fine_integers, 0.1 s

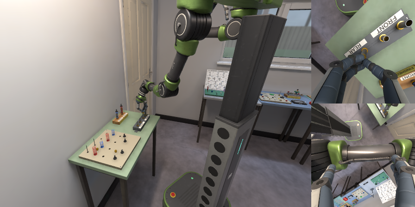R 249 -233 1641, 0 0 -100, 100 0 0, 126, tips 0 -75 146, 12 74 147, -12 74 147. L 575 153 929, -1 -11 -99, 16 98 -11, 0, tips 0 6 145, 12 -6 144, -12 -1 145. Base. Camera -365 775 1537, 70 -57 -43, -63 -78 2
24948,-23284,164148,-22203,-22200,11,12610,0,-7484,14559,1152,7362,14674,-1151,7362,14674,57502,15315,92886,-2478,-31229,1668,0,0,644,14467,1151,-580,14434,-1152,-149,14540,0,0,0

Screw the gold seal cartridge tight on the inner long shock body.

25089,-23230,164167,-22214,-22200,16,12610,0,-7483,14560,1152,7360,14675,-1152,7360,14675,57409,15327,93064,-2532,-31248,1717,0,0,544,14367,1152,-480,14334,-1152,27,14416,6,-8,0
